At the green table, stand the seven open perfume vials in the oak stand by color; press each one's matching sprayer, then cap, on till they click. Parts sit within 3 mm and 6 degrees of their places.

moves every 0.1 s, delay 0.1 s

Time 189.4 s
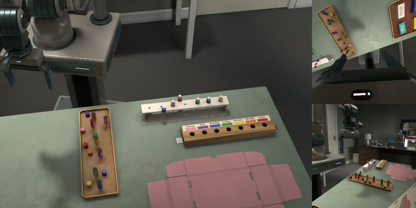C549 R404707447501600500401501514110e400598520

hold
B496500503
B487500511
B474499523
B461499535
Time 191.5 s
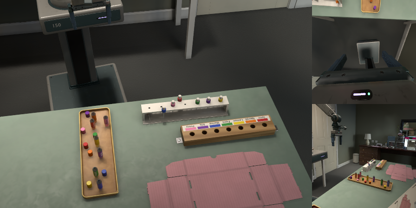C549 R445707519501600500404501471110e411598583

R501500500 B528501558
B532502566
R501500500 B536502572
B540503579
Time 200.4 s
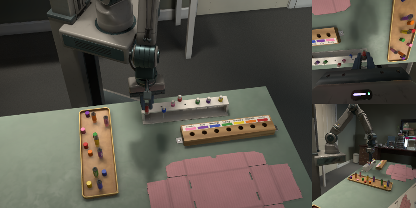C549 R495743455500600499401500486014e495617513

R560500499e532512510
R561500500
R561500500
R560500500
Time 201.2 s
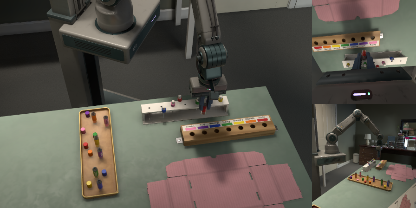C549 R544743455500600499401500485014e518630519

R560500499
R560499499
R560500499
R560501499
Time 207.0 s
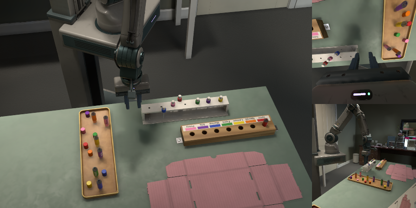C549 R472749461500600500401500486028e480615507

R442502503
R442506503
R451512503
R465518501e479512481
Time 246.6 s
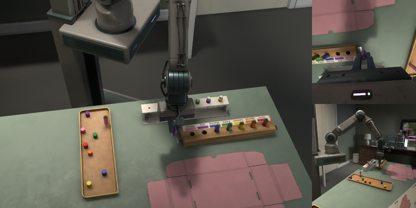C549 R519754441500600500401500485014e510634504

R556501514
R547501512
R536502509
R520502505
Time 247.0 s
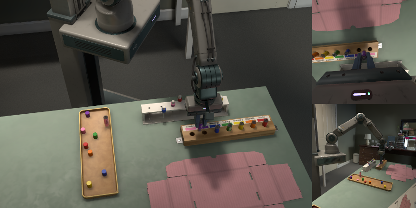C549 R538754446500600500401500485014e519638510

hold
hold
hold
hold
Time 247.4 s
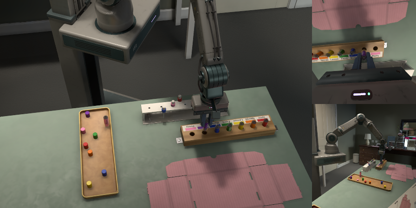C549 R540755446500600500401500485014e519638510

R499503499
R499507499
R499510499
R500512500
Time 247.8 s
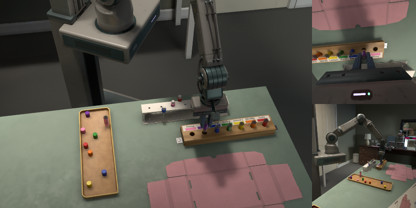C549 R540758446500600500401500485014e520640509

R500512500
R500513500
R500513500
R500513501e506509499
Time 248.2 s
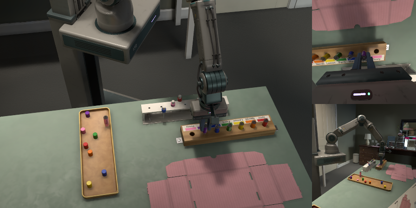C549 R540762446500600500401500485014e521643507

R500508500e505506501
Re502502501
R500500500
hold
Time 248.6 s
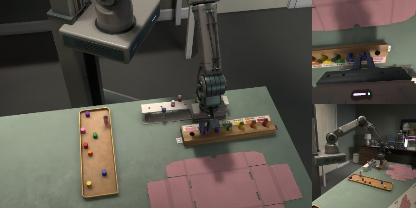C549 R540764446500600500401500485014e522644507

hold
R500500500500500500514
hold
hold
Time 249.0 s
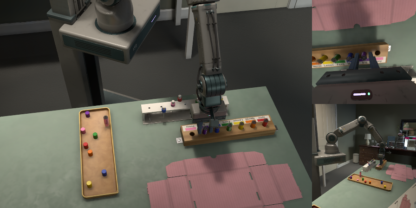C549 R540764446500600500401500485028e522644507

hold
R500492500
R500478500
R490468502
R472466504
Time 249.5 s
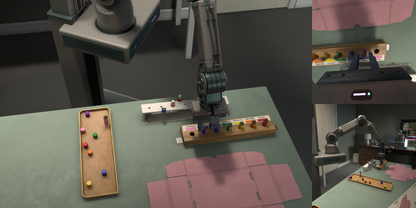C549 R539757446500600500401500485028e520640510

R454474506
R444486507
R441496509
R440499509
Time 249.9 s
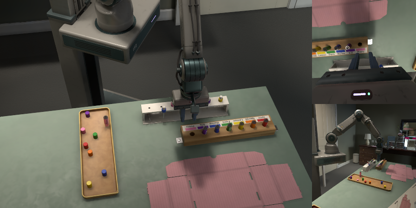C549 R515750450500600500401500485028e509628510

R440499509
R439500509
R439500509500500501500
R439500508
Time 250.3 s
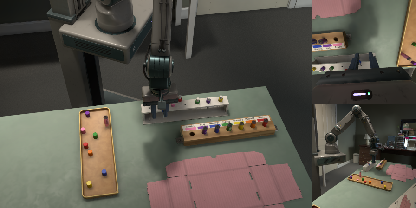C549 R491750453500600499401500486028e496622507

R440500508
R440500508
R440501509
R440503509e468496490
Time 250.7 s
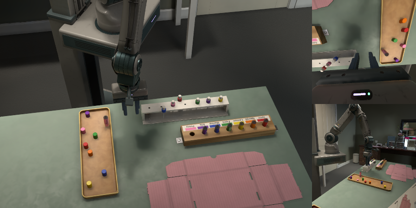C549 R467751457500600500401500486028e483618504

R448508508e472501488
R461514505e477506485
R477515503e485507486
R490509501
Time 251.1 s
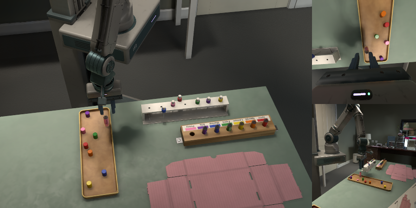C549 R452755459499600500401499486028e473620499

hold
hold
hold
hold
R500514500
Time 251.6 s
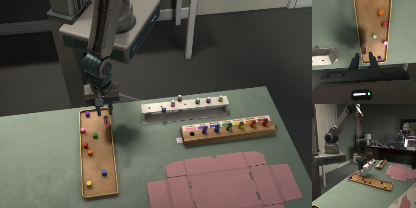C549 R452756459499600500401499486028e473620498

R501527500
R500527500
R500516500
R500506501
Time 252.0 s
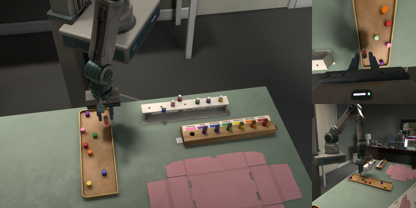C549 R452764459499600500401499486028e470625492

hold
hold
R500500500500500500481
hold
hold
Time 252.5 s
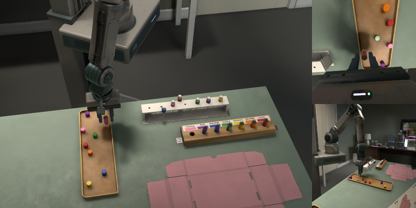C549 R453765459499600500401499486028e470626491

hold
hold
hold
R500497500
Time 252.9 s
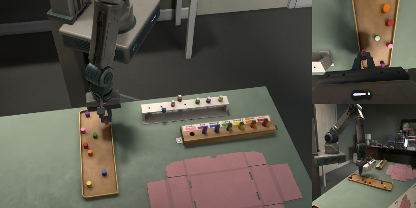C549 R453765459499600500401499486015e470626491

R502487499500500500493
R508475498
R525472496
R542477493
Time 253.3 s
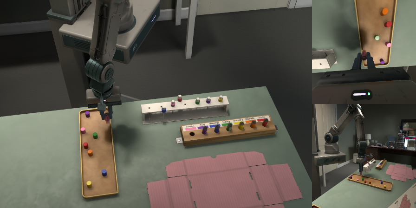C549 R456757458499600500401499486015e475621497

R554487490
R557494489
R558498490
R557500490
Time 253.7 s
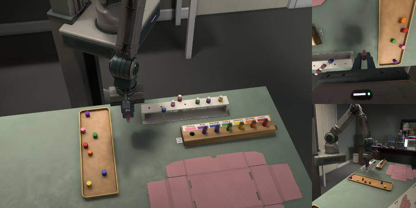C549 R479754454499600500401499486015e489622503

R558500490
R558500489e533513509
R558500489e533515509
R557500489e531516508
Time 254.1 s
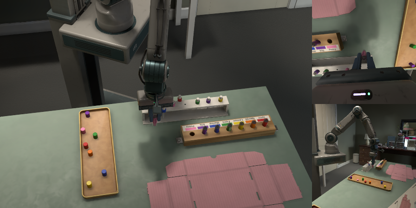C549 R502754449499600500401499485015e503627506

R557500489
R556501490
R548502492
R536502493
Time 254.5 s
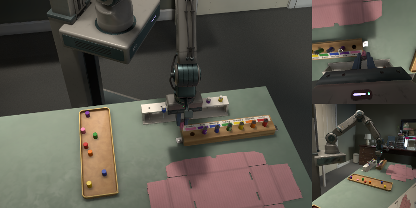C549 R524754446499600500401499485015e514634508

R519502496
R507501498
hold
hold
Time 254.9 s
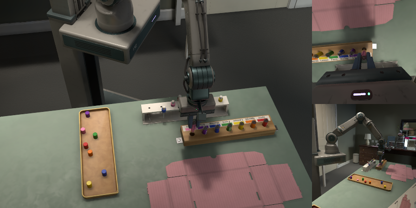C549 R529755444499600500401499485015e516636508

hold
hold
R500503500
R500507500
R500511500
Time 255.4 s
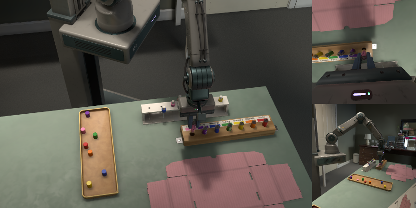C549 R529756444499600500401499485015e516637508

R500512500
R500512500
R500513500
R500513500
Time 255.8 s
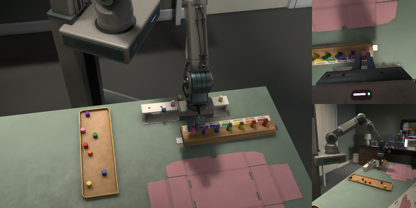C549 R529761444499600500401499485015e517639506

R500513500
hold
R500503500
hold
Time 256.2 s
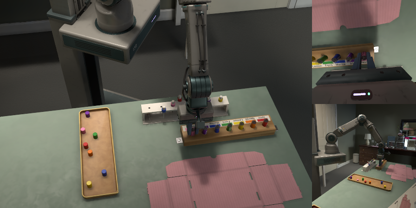C549 R529764444499600500401499485015e517641505

hold
hold
R500500500500500500513
hold
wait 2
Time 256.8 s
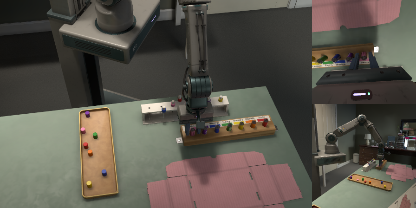C549 R529764444499600500401499485028e517642505

R499494501500499500500
R498482504500496500500
R497475508500491500500
R497476513500485500500
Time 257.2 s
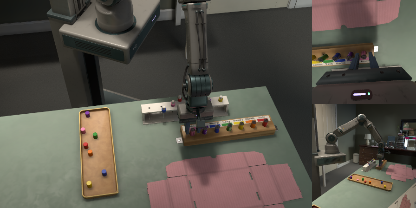C549 R529760445500600499402499482028e515637507

R496483515500481500500
R496488516500480500500
R495491515500480500500
R496494515500481500500
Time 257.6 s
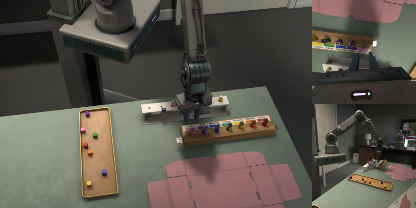C549 R527753452500600499411499454028e511630511

R496496515500481500500
R496498515500481500500
R496499515500480500500
R496499515500480500500
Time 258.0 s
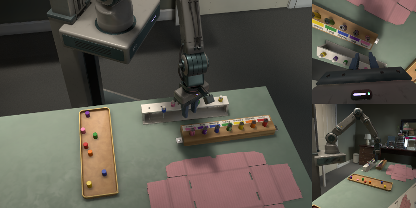C549 R525752458500600499426499432028e507625512

R496499515500480500500e495493505
R496500514500481500500e495493504
R496500514500481500500
R495500514500481500500
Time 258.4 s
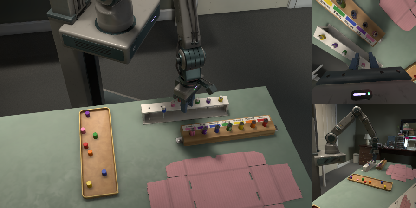C549 R524752463500600499444499417028e504622514

R496499515500480500500
R496500515500480500500
R496500515500481501500
R495500515500481501500
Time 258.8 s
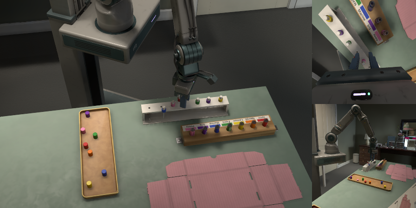C549 R522752469500600499469499405028e501619515

R496500516500480500500
R496500516501480500500
R496499515500481500500
R496500516500481500500
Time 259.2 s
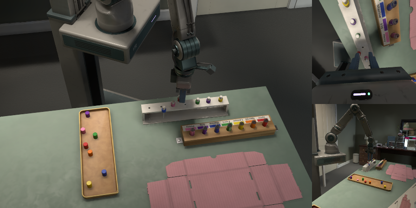C549 R520752475500600500496500400028e498617516

R496500514500485500500
R498500507500492500500
hold
hold
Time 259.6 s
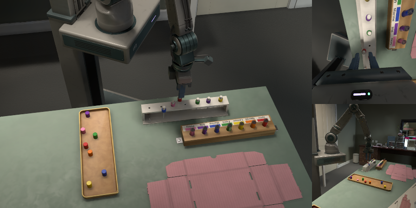C549 R519752479500600499513499401028e496616517

hold
hold
R500513500
R500524500
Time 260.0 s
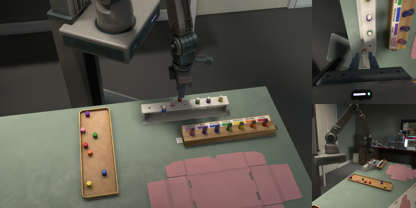C549 R519753480500600499513499401028e497616516

R500525499
R500515499
hold
R500502501
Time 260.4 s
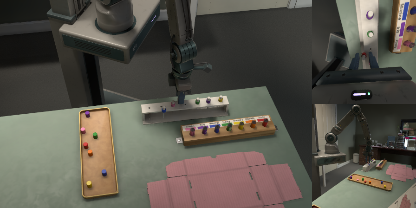C549 R519760479500600499513500401028e500621511

hold
R500500500500500500472
hold
hold
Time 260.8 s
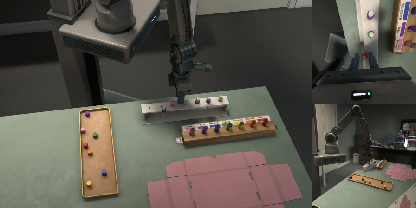C549 R519760479500600499513499401015e500621511

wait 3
R500498501
R500495502
R500487503
R500476501
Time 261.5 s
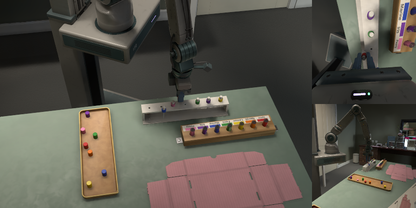C549 R519757480500600499513499401015e499619513

R505466499500503500500
R514459495500508500500
R524462492500513500500
R531472489501517500500
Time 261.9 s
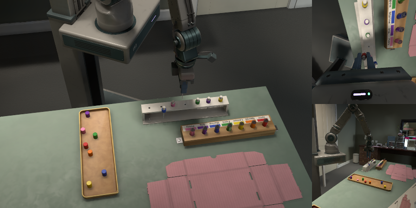C549 R524743478500600499503499400015e496613522

R534485488501520500500
R535493488500520500500
R534497489500520500500
R533499490500520500500e524514503
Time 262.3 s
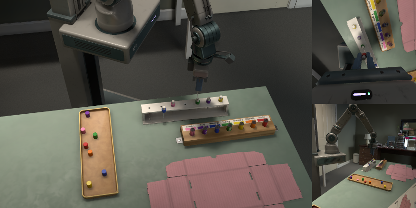C549 R540739473500600500473500404015e503616523

R532500489500520500500
R532501489500519500500
R532500489500520500500
R531500489500520500500
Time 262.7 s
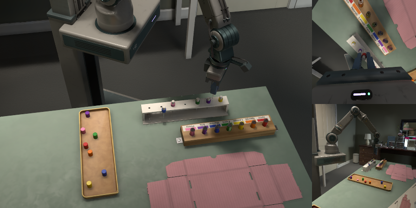C549 R551739469500600500451500413015e512622524

R532500489499520499500
R531500489499519499500
R531500489500520500500
R532500489500520500500
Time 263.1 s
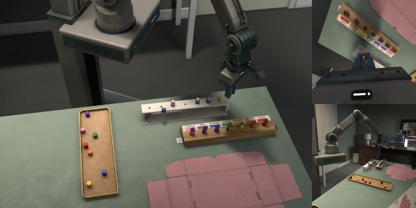C549 R564739465500600500429500430015e520630523

R533501489500520500500
R532500489500519499500
R533500489500519499500
R533501489500520499500
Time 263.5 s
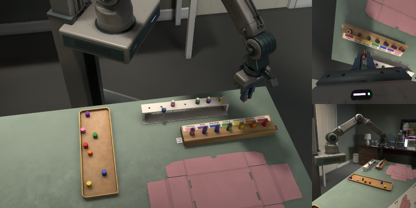C549 R578739460500600500411500455015e527639522

R534503489500520500500
R534505488500520500500
R531509488500518500500
R526516491500514499500
